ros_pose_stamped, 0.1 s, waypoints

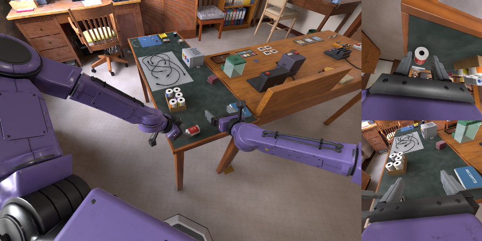R 597 55 112, 72 59 -37, 63 -77 0, 94. L 479 170 49, 50 -40 -77, 63 78 0, 50. Camera 120 30 604, 58 25 -78, 40 -92 0
right_pose: {position: {x: 0.5969, y: 0.0554, z: 0.1123}, orientation: {x: -0.781, y: -0.279, z: -0.527, w: 0.188}}
right_gripper: {position: 0.0940}
left_pose: {position: {x: 0.4793, y: 0.1696, z: 0.0494}, orientation: {x: 0.314, y: 0.886, z: -0.112, w: 0.322}}
left_gripper: {position: 0.0500}

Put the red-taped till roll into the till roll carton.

right_pose: {position: {x: 0.5977, y: 0.0553, z: 0.1131}, orientation: {x: -0.781, y: -0.283, z: -0.526, w: 0.183}}
left_pose: {position: {x: 0.4870, y: 0.1631, z: 0.0278}, orientation: {x: 0.310, y: 0.889, z: -0.114, w: 0.318}}
